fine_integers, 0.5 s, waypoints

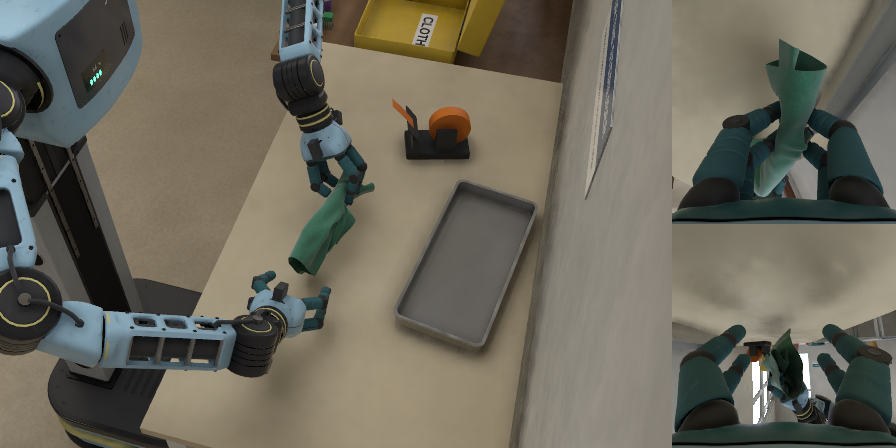R 471 -159 51, 0 82 -58, -100 3 4, 79, tips 19 -48 131, 19 48 131, -19 47 131, -19 -48 131. L 499 42 93, 44 -28 -85, 90 9 43, 0, tips 19 13 131, 19 -3 131, -19 -5 130, -19 12 131. Base. Camera 750 -859 1145, -18 61 -77, 96 28 0
47106,-15908,5136,-16110,16906,8762,7948,1869,-4757,13123,1857,4811,13098,-1857,4740,13125,-1857,-4785,13102,49854,4158,9313,18108,18637,1485,8,1864,1331,13077,1857,-297,13080,-1857,-517,13042,-1857,1191,13081,0,0,0

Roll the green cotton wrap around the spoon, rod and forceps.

47079,-15901,5147,-16110,16904,8756,8002,1868,-4769,13121,1857,4848,13094,-1857,4776,13122,-1857,-4769,13092,50098,4086,9960,17007,16889,3372,0,1866,31,12504,1857,1551,12018,-1857,1284,12012,-1857,-710,12177,3,-11,4
